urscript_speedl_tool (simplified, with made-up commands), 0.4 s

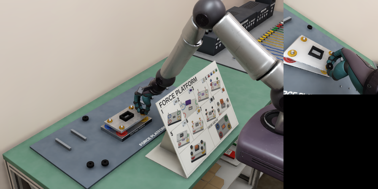R 12 882 1281, -1 100 0, -63 0 77, 18, tips 10 29 123, 25 60 125, 6 64 125, -10 43 56, -22 42 51. Base. Camera 951, 1 53 85, 100 -1 0

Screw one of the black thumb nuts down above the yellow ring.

speedl(in_tool([0.000, 0.000, 0.001, 0.00, 0.02, -0.16]), a=5)
rq_move(247)
set_thumb([0.003, 0.002, -0.002])
set_index([0.000, 0.000, 0.000])
set_middle([0.000, 0.000, 0.000])
set_ring([0.000, 0.000, 0.000])
set_little([0.000, 0.000, 0.000])
set_base([0.000, 0.000, 0.000])
